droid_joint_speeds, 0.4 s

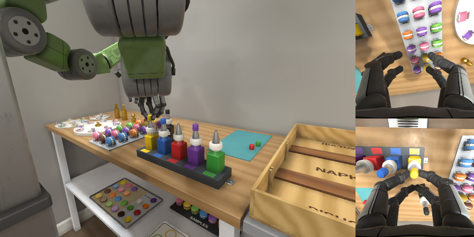R joints -47 -22 67 70 116 153 71, 338 77 1014, 0 0 -100, -3 100 0, 14, tips 18 -16 146, 18 14 147, -18 6 147, -18 -6 147. L joints 15 -30 84 61 116 152 -4, 436 294 1045, 0 0 -100, 26 97 0, 52, tips 19 34 146, 18 -34 146, -18 -34 146, -18 34 146. Torso joints 833. Base. Camera -116 -425 1170, 74 62 -25, 63 -77 -4

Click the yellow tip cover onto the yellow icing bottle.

[0.00, 0.01, -0.03, 0.01, 0.01, -0.02, 0.01, 1.00, 0.000, 0.072, -0.053, 0.003, -0.096, -0.082, 0.000, -0.091, -0.091, 0.000, 0.091, -0.091, 0.00, 0.00, 0.00, 0.00, 0.00, 0.00, 0.00, 0.58, 0.000, 0.000, 0.000, 0.000, 0.000, 0.000, 0.000, 0.000, 0.000, 0.000, 0.000, 0.000, 0.000, 0.000, 0.000, 0.000]
